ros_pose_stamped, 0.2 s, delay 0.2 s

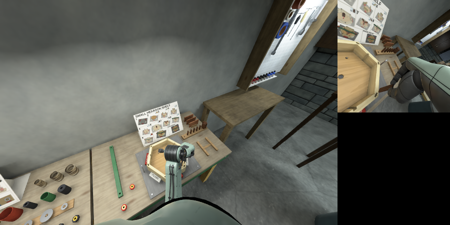R 464 102 194, -1 -20 -98, 100 -8 1, 1, tips 20 42 148, 22 70 149, 8 54 76, -13 51 67. Base. Head 28 42. Camera 103 39 902, 66 34 -67, 46 -89 0
pose: {position: {x: 0.4639, y: 0.1016, z: 0.1940}, orientation: {x: 0.732, y: 0.674, z: -0.071, w: 0.072}}
gripper: {position: 0.0010}
thumb: {thumb_x: 0.0198, thumb_y: 0.0421, thumb_z: 0.1478}
index: {index_x: 0.0221, index_y: 0.0701, index_z: 0.1495}
middle: {middle_x: 0.0081, middle_y: 0.0542, middle_z: 0.0758}
ring: {ring_x: -0.0134, ring_y: 0.0513, ring_z: 0.0673}
base: {forward: 0.0000, left: 0.0000, turn_left: 0.000}
head: {pan: 0.482, tilt: 0.733}

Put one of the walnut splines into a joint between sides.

pose: {position: {x: 0.4550, y: 0.0980, z: 0.1901}, orientation: {x: 0.745, y: 0.659, z: -0.076, w: 0.070}}
gripper: {position: 0.0001}
thumb: {thumb_x: 0.0219, thumb_y: 0.0575, thumb_z: 0.1430}
index: {index_x: 0.0244, index_y: 0.0544, index_z: 0.1437}
middle: {middle_x: 0.0081, middle_y: 0.0534, middle_z: 0.0763}
ring: {ring_x: -0.0134, ring_y: 0.0509, ring_z: 0.0675}
